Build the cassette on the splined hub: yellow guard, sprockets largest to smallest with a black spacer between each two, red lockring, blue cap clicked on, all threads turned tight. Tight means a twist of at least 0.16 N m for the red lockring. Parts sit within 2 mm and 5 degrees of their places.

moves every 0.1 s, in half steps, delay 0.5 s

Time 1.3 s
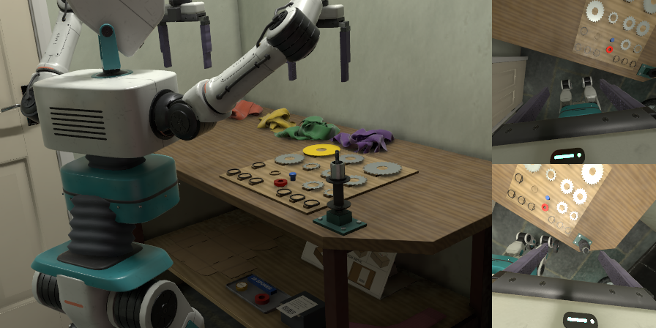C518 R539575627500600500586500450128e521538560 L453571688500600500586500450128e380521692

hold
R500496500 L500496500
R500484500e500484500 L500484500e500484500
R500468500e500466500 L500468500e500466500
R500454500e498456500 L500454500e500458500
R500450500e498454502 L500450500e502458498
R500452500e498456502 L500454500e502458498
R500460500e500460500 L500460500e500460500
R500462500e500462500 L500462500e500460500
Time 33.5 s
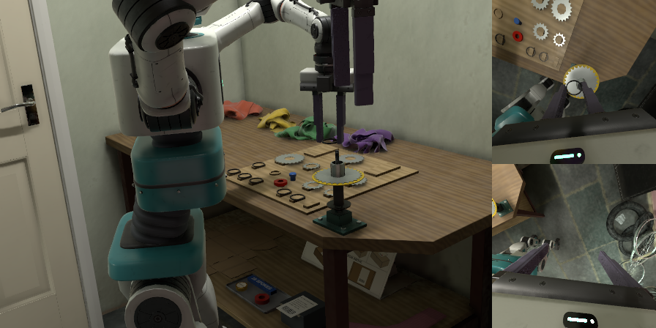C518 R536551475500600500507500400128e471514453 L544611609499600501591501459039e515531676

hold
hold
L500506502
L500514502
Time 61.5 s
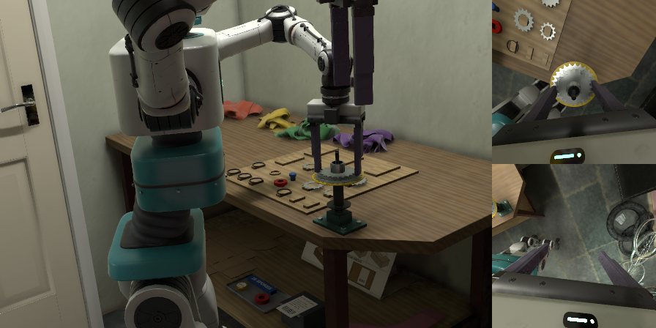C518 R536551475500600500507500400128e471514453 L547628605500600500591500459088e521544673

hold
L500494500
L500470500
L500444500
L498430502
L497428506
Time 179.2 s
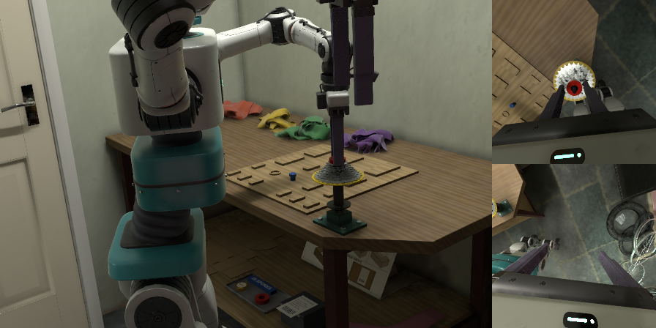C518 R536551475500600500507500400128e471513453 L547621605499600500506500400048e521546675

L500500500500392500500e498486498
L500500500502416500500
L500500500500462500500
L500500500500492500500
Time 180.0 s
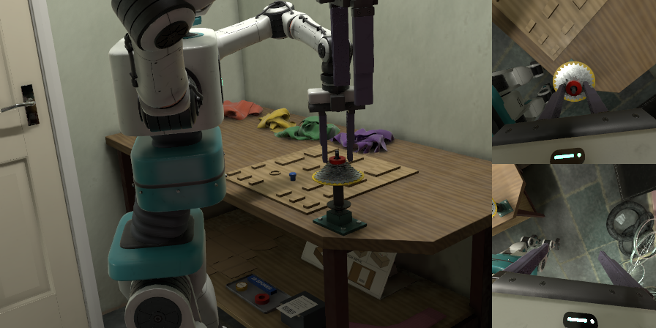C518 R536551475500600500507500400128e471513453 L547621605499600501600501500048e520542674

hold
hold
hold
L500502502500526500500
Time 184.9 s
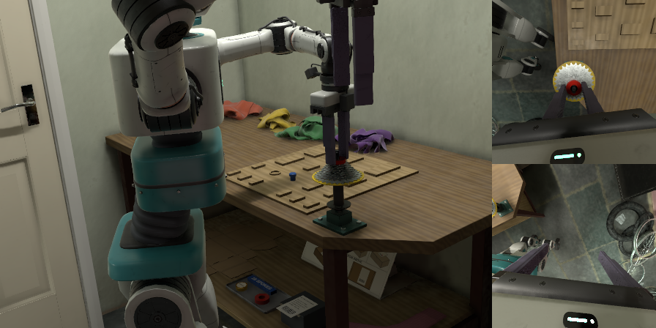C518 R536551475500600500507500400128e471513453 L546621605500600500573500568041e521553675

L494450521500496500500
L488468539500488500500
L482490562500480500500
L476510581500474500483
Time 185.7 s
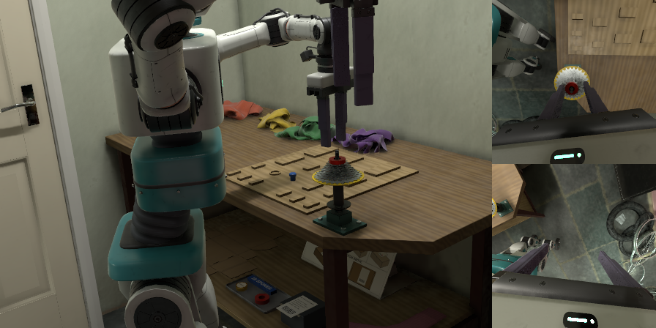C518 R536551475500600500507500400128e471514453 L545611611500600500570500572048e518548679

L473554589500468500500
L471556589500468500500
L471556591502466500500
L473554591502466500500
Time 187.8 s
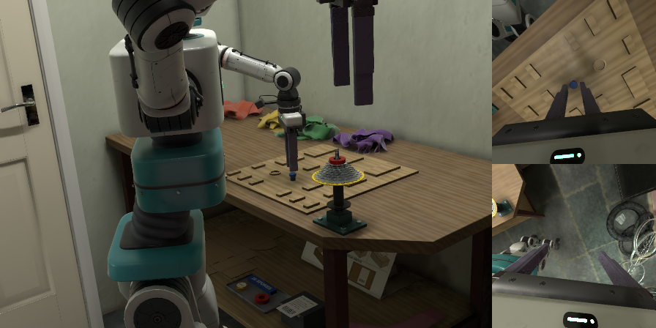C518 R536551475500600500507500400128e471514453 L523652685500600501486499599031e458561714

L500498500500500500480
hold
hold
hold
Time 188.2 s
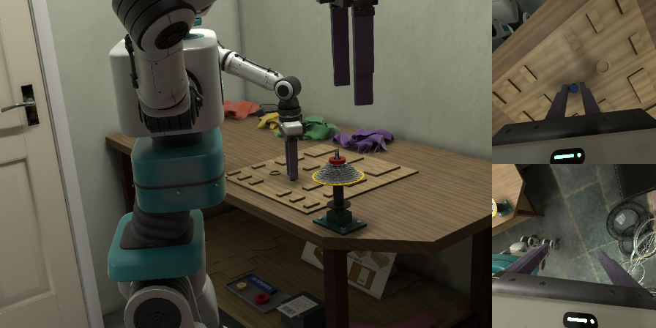C518 R536551475500600500507500400128e471514453 L523658685499600501486499599031e460562713

hold
hold
hold
hold
L502470496
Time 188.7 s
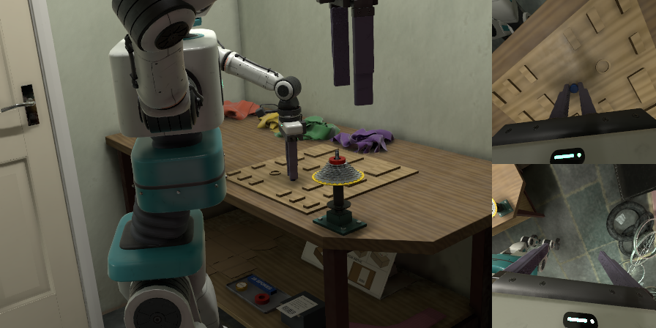C518 R536551475500600500507500400128e471514453 L523658685500600501486499599021e460562713

L505440485
L512432459e512490501
L519438434e538492498
L526442421e560494494
L526446415e567492491
L526448415
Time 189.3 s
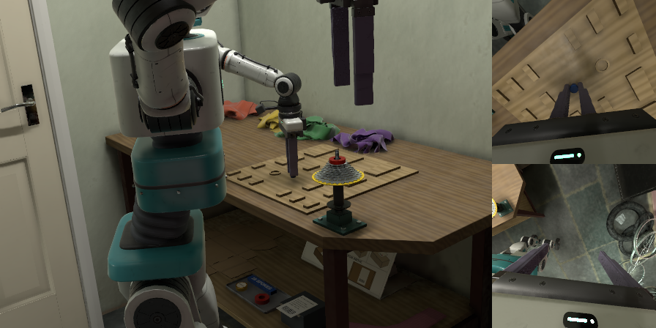C518 R536551475500600500507500400128e471514453 L524653684500600501486499599020e459562713

L525448413
L527448413
L527448413
L526446415
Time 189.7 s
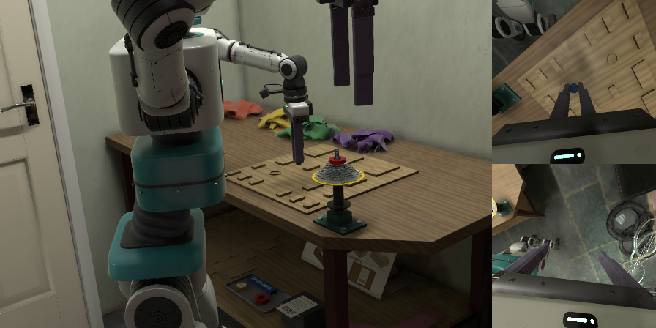C518 R536551475500600500507500400128e471513453 L528640669500600501486499599020e466560713

L526446415e578470454
L527448413
L527448413
L527450413
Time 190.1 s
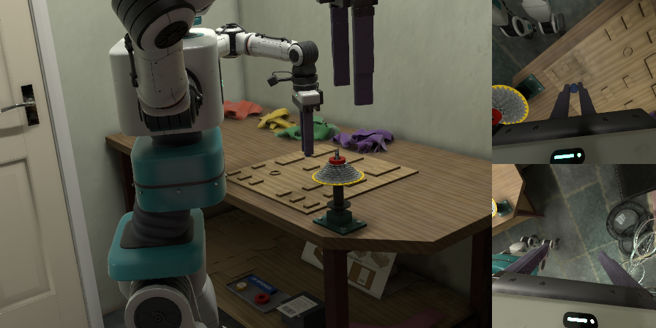C518 R536551475500600500507500400128e471513453 L533628650500600501486499599020e483558708

L525456413500498500500
L525472413
L524490421
L518506444e532496455
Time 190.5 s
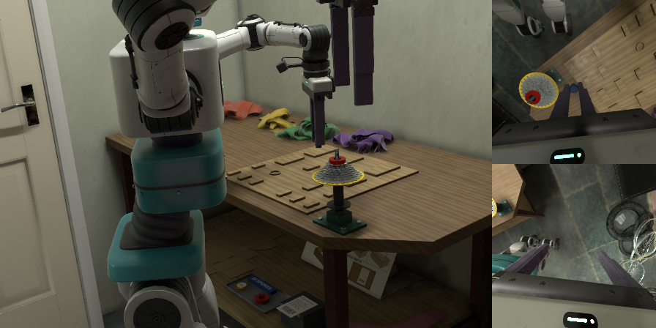C518 R536551475500600500507500400128e471514453 L539616631499600501486499599020e501552697

L511514467e518500474
L505512485e507502489
hold
hold
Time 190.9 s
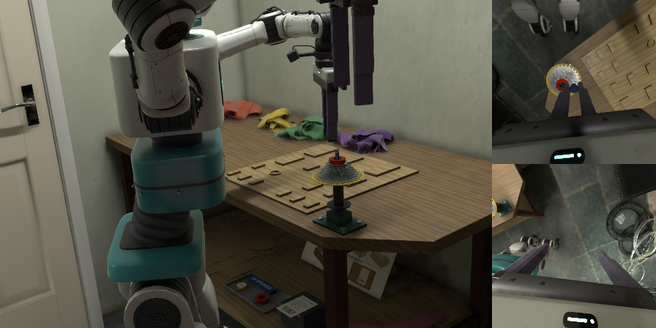C518 R536551475500600500507500400128e471514453 L545608611499600502485498599020e516547682

hold
L500506500
L500514500
L500520502
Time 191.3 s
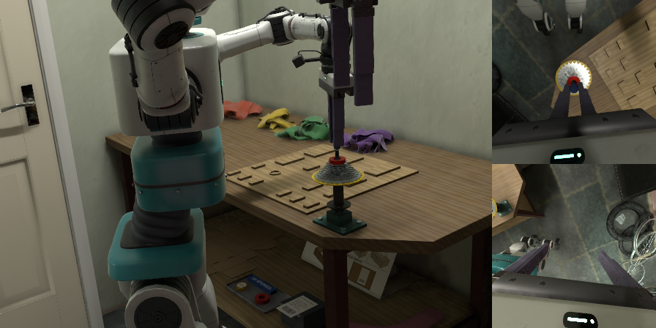C518 R536551475500600500507500400128e471513453 L547610605499600501485498599020e521547674

L500522502
L500524500
L500522500
L500518500
L500516500
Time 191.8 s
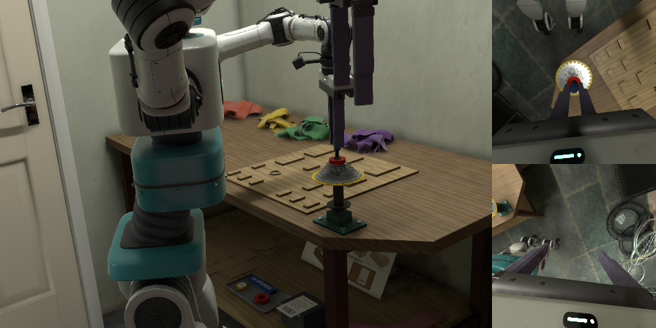C518 R536551475500600500507500400128e471513453 L547611605499600501485499599020e521547674

L500506500
L500496500
L500494500
hold
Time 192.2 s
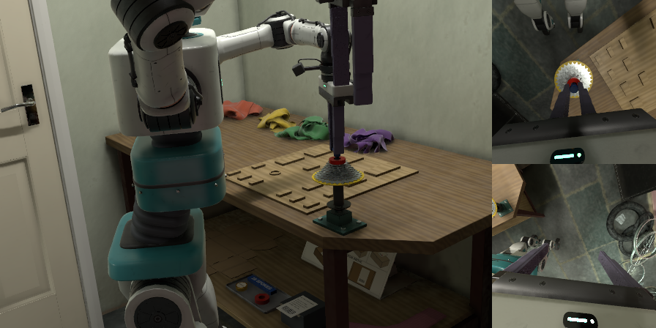C518 R536551475500600500507500400128e471513453 L546615605500600501485499599020e521549675

hold
hold
L500494500500500500516
hold
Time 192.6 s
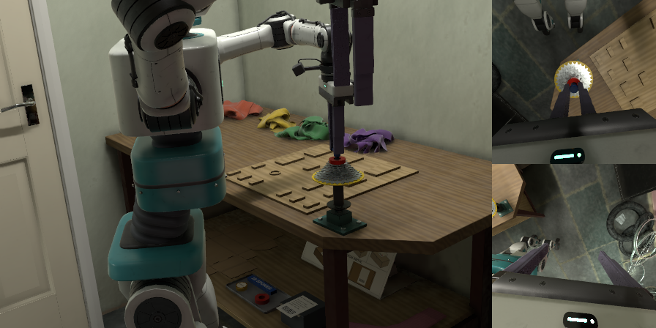C518 R536551475500600500507500400128e471514453 L546615605499600501485499599020e521549675

hold
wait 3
L500496500
L500470500
L494440503500500500533
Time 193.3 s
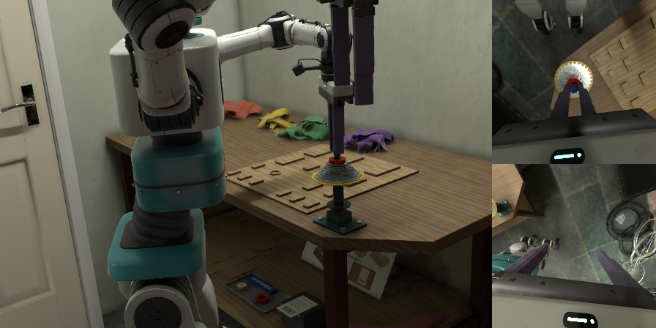C518 R536551475500600500507500400128e471513453 L546615605500600501485499599021e521549675

L479424508e487456507
L461422514
L457438514
L463462512
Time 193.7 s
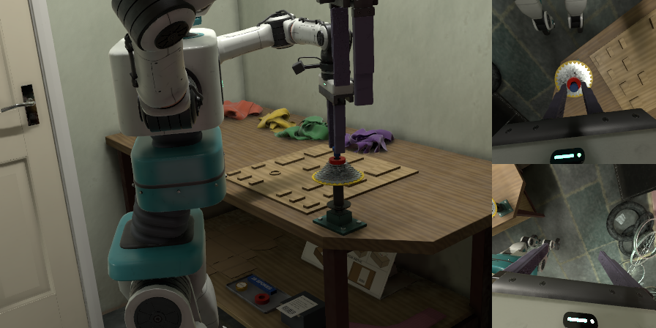C518 R536551475500600500507500400128e471513453 L547613605500600501485499599036e521549675

L480482506
L494494501
L500500500500500502500
hold
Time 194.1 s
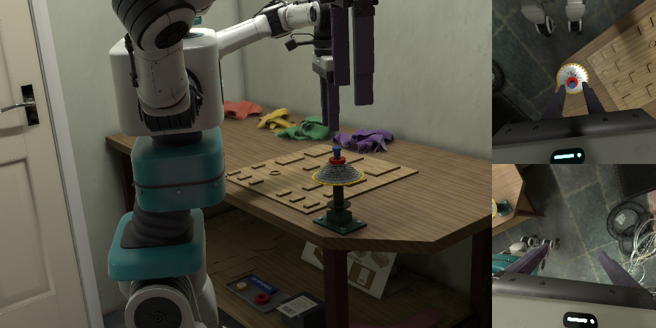C518 R536551475500600500507500400128e471513453 L542598606500600501485499599053e518541677

hold
hold
hold
hold
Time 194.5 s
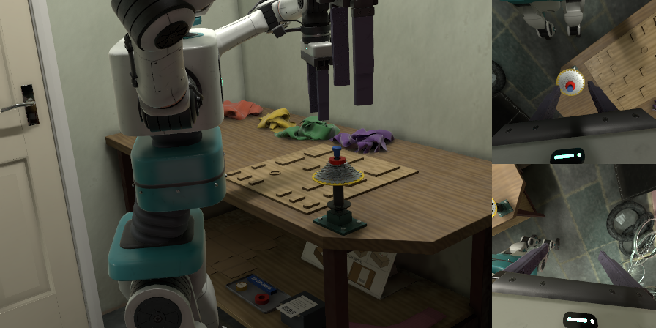C518 R536551475500600500507500400128e471513453 L537593608500600501485499599069e516538679

hold
hold
hold
hold
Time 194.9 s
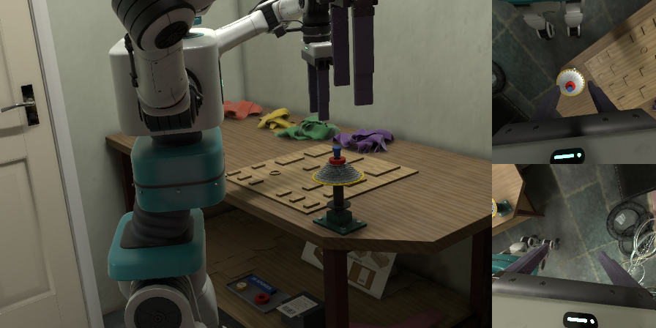C518 R536551475500600500507500400128e471513453 L537593608499600501485499599069e516538678

hold
hold
hold
hold
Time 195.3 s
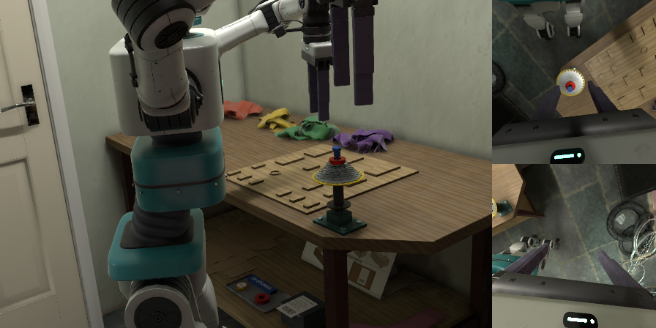C518 R536551475500600500507500400128e471513453 L537593608499600501485499599069e516538678

hold
hold
hold
hold
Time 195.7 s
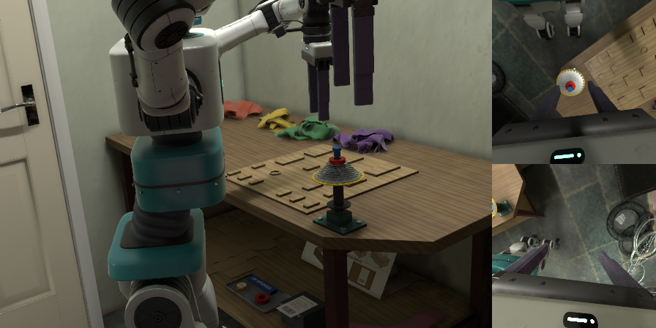C518 R536551475500600500507500400128e471513453 L537593608499600501485499599069e516538678

done
